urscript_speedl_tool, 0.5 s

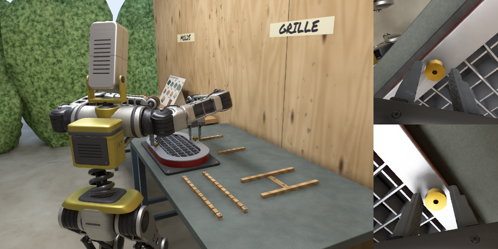R 27 500 1521, 0 100 0, 100 0 -2, 38. L -180 489 1438, 0 100 0, 59 0 81, 38. Base. Camera 569, -1 27 96, 100 4 0

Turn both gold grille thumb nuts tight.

speedl(in_tool([0.000, 0.000, 0.001, 0.00, 0.00, 0.00]), a=5) # right
rq_move(168) # right
speedl(in_tool([0.000, -0.001, 0.022, 0.00, 0.00, 0.00]), a=5) # left
rq_move(167) # left
set_base([0.000, 0.000, 0.000])
